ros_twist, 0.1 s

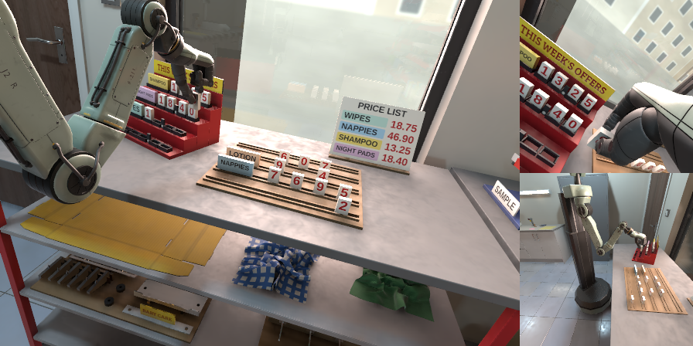R 538 262 1032, 24 11 -96, 89 38 27, 0, tips 20 43 148, 22 71 150, 8 53 78, -14 51 69. Base. Camera 173 -541 1269, 55 70 -46, 82 -56 14

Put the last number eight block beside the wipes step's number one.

twist: {linear: {x: -0.092, y: 0.219, z: -0.034}, angular: {x: 0.00, y: 0.03, z: -0.13}}
gripper: {position: 0.001}
thumb: {thumb_x: 0.000, thumb_y: 0.000, thumb_z: 0.000}
index: {index_x: 0.000, index_y: 0.000, index_z: 0.000}
middle: {middle_x: 0.000, middle_y: 0.000, middle_z: 0.000}
ring: {ring_x: 0.000, ring_y: 0.000, ring_z: 0.000}
cmd_vel: {linear: {x: 0.000, y: 0.000}, angular: {z: 0.00}}
